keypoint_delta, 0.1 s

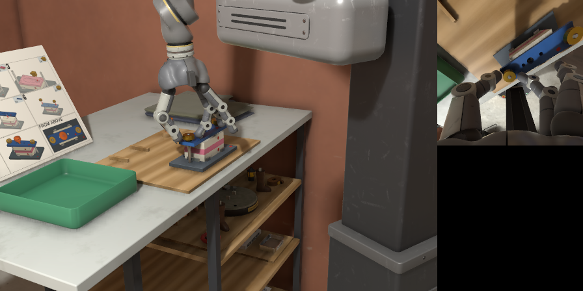R -79 370 1156, 5 100 2, 92 -6 39, 32, tips 0 -29 176, 30 97 175, 0 26 178, -30 99 174. Base. Camera 470, -1 33 94, 100 3 0

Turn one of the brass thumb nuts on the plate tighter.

R500496500496500497504500503t500499500i500517490m500502500r500517489 B500500500
